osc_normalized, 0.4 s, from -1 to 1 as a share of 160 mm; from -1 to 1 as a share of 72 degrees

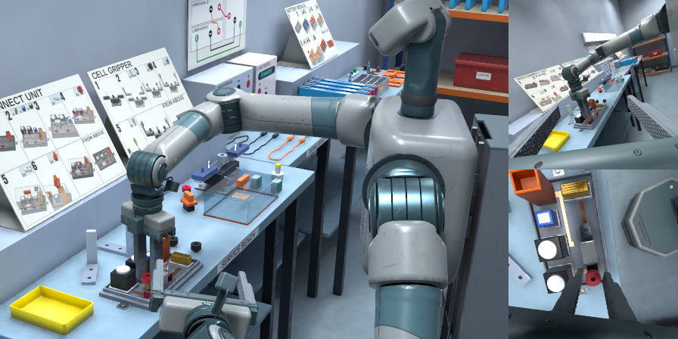R 588 -62 61, 0 0 -100, -84 55 0, 37. L 397 273 273, 26 -96 -7, -95 -25 -18, 128. Base. Camera 174 1310 868, 13 -93 -36, -99 -15 4

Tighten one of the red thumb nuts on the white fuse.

[0.000, 0.000, 0.000, -0.001, 0.001, -0.317, 1.00, 0.000, 0.000, 0.000, 0.000, 0.000, 0.000, -1.00, 0.000, 0.000, 0.000]
